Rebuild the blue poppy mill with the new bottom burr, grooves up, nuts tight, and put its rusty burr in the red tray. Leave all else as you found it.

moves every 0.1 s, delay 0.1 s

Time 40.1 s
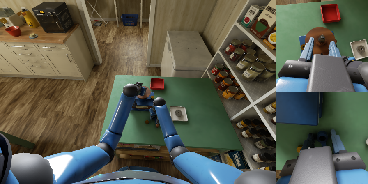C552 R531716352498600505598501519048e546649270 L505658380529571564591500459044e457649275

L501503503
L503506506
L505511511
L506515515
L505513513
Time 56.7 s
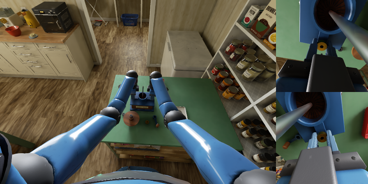C552 R527691383500600500498500600027e540626304 L488691386500600500520500402027e464626309

R500499499500441500500 L500499499501440500500
R500499499500441500500 L500499499501440500500
R500499499500441500500 L500499499500441500500
R500499499500441500500 L500499499500441500500
R500499500500444500510 L500499499500444501510
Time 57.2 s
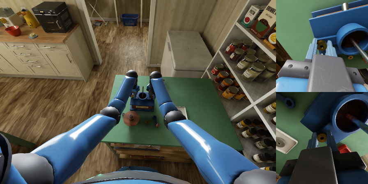C552 R527691383500600500409500542027e540626304 L488691386500600500597500477027e464626310

R500499500500461500508 L500499499500461501508
R500499499500480500500 L500499499500480500500
R500499499500492500500
hold
L500500499500500500500
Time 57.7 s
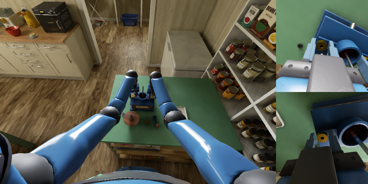C552 R527691383500600500400500503035e540626304 L488691386500600499599500515035e464626310

R500500500
hold
hold
hold
R500499500500525500500 L500499499500525500500
R500499499500550500500 L500499499500550500500
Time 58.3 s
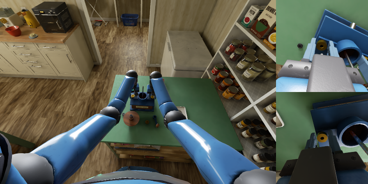C552 R527691383500600500400500509035e540626304 L488691386500600499600500510035e464626310

R500500499500558500500 L500500500500558500500
R500500499500559500500 L500500500500559500500
R500499500500559500500 L500499500500559500500
R500500500500559500500 L500499500500559500500
R500500500500559500500 L500500500500559500500
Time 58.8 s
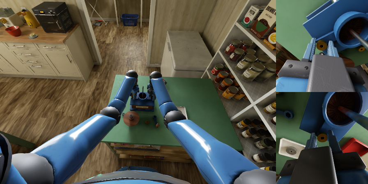C552 R527691383500600500453500588035e540626304 L488691386500600500563500422035e464626310

R500499500500559500500 L500500499500559500500
R500499500500559500500 L500499499500559500500
R500500499500559500500 L500499500500559500500
R500500499500559500500 L500500500500559500500
R500500500500559500500 L500500500500559500500
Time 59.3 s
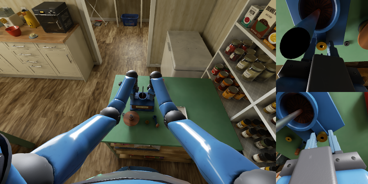C552 R527691383500600500568500574035e540626304 L488691386500600500447500415035e464626310

R500499500500559500500 L500499500500559500500
R500499500500556500481 L500499500500556500481
R500500499500539500500 L500500500500539500500
hold
R500500499500483500500 L500499500500483500500
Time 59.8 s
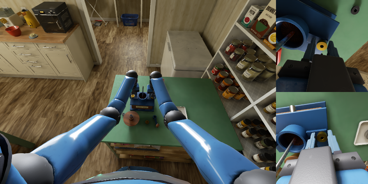C552 R527691383500600500600500493027e540626304 L488691386500600500401500489035e464626310

R500500499500455500500 L500499499500455500500
R500500499500443500500 L500499499500443500500
R500499499500441500500 L500499499500441500500
R500499499499441500500 L500499499501441500500
R500499499499441500500 L500499499501441500500
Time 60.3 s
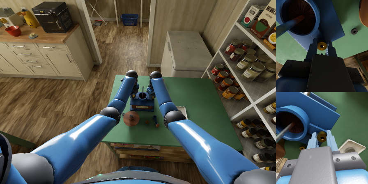C552 R527691383500600500577500564027e540626304 L488691386500600500437500423027e464626309

R500499499500441500500 L500499499500441500500
R500499499500441500500 L500499499500441500500
R500499499500441500500 L500499499501441500500
R500499499500441500500 L500499499501440500500
R500500499500440500500 L500499499501440500500
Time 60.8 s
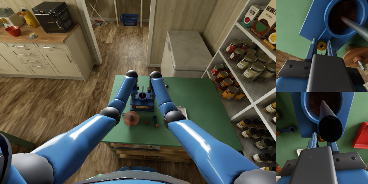C552 R527691383500600500476500597027e540626304 L488691386500600500542500409027e464626309

R500500499500440500500 L500499499501441500500
R500500499500441500500 L500499500500441500500
R500500499500444500510 L500499500500444500510
R500500499500461500508 L500499500501461500508
hold
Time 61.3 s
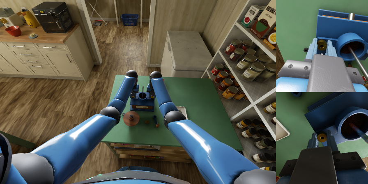C552 R527691383500600501402500522027e540626304 L488691386500600500600500497027e464626310

R500500499500517500500 L500499499500517500500
R500499500500545500500 L500499499500545500500
R500499500500557500500 L500500500500557500500
R500499500500559500500 L500500500500559501500
R500499500500559500500 L500499500500559501500
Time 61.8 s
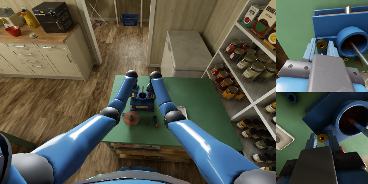C552 R527691383500600500419500559035e540626304 L488691386500600500590500457035e464626310

R500499500500560500500 L500500500500560500500
R500500500500559500500 L500500500500559500500
R500500500500559500500 L500500499500559500500
R500499499500559500500 L500499499500559500500
R500499499500559500500 L500499500500559500500
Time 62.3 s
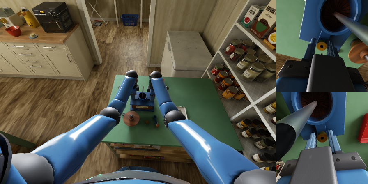C552 R527691383500600500518500598035e540626305 L488691386500600501501501400035e464626309

R500500500500559500500 L500500500500559500500
R500500500500559500500 L500500500500559500500
R500500500500559500500 L500500500500559500500
R500500500500556501481 L500499500500556500481
R500499500500539501500 L500499499500539500500
